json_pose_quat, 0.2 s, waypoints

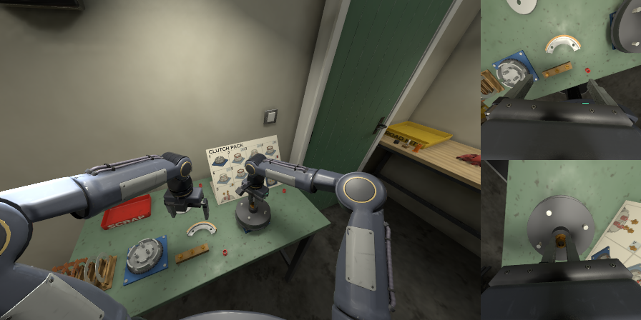R 530 -23 116, 0 0 -100, 61 80 0, 18. L 394 208 205, 0 0 -100, 0 -100 0, 110. Base. Camera 61 7 704, 80 5 -59, 6 -100 0
{"right": {"position": [0.530, -0.023, 0.116], "rotation": [0.000, -0.320, -0.948, -0.002], "gripper": 0.018}, "left": {"position": [0.394, 0.208, 0.205], "rotation": [0.000, 1.000, 0.000, -0.001], "gripper": 0.110}, "base": [0.000, 0.000, 0.000]}

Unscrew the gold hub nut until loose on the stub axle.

{"right": {"position": [0.530, -0.024, 0.115], "rotation": [0.001, -0.055, -0.998, -0.001], "gripper": 0.000}, "left": {"rotation": [0.000, 1.000, 0.000, 0.000]}}
